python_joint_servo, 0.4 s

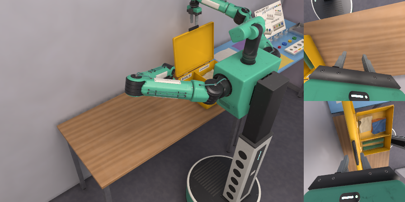R joints 104 27 -89 53 97 -108 -63, 744 -277 480, -8 -1 -100, -100 1 8, 38. L joints 110 57 -123 132 87 -70 52, 424 251 255, 0 0 -100, 35 94 0, 51. Torso joints 758. Base. Camera -668 1202 1519, 59 -45 -67, -61 -79 -1
right.servo_j([1.809, 0.479, -1.548, 0.925, 1.687, -1.878, -1.096])
right.gripper.move(0.038)
left.servo_j([1.926, 0.996, -2.154, 2.300, 1.521, -1.229, 0.905])
left.gripper.move(0.051)
torso.move(0.758)
base.move(0.000, 0.000, 0.000)

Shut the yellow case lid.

right.servo_j([1.802, 0.483, -1.547, 0.932, 1.685, -1.874, -1.093])
right.gripper.move(0.034)
